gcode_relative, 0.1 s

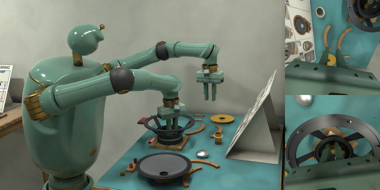R 499 98 59, 0 0 -100, -68 -73 0, 15. L 621 283 165, 0 0 -100, -98 18 0, 22. Base. Camera 939 -1210 616, -38 88 -27, 92 38 -7

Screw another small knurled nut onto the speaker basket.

T1 G91 G1 X-1.2 Y-0.1 Z0.0 A0.0 B0.1 C-11.8 S0.0
